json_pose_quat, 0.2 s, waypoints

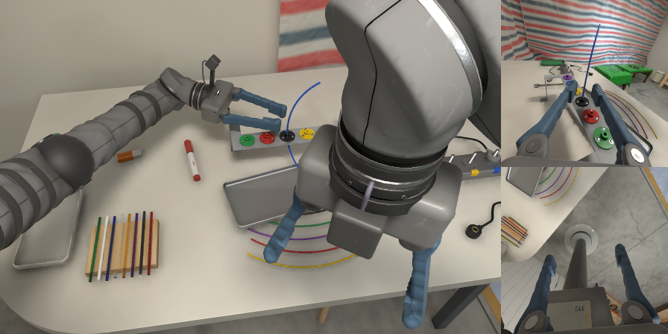R 327 -94 1165, 0 0 -100, 5 -100 0, 124. L 717 174 958, 21 -97 -9, -98 -21 -3, 30. Camera 141 -109 1510, 57 35 -74, 51 -86 -2
{"right": {"position": [0.327, -0.094, 1.165], "rotation": [0.001, -1.000, -0.023, 0.001], "gripper": 0.124}, "left": {"position": [0.717, 0.174, 0.958], "rotation": [0.415, 0.568, -0.471, 0.532], "gripper": 0.030}}

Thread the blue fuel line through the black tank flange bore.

{"left": {"position": [0.708, 0.219, 0.975], "rotation": [0.416, 0.567, -0.471, 0.532]}}
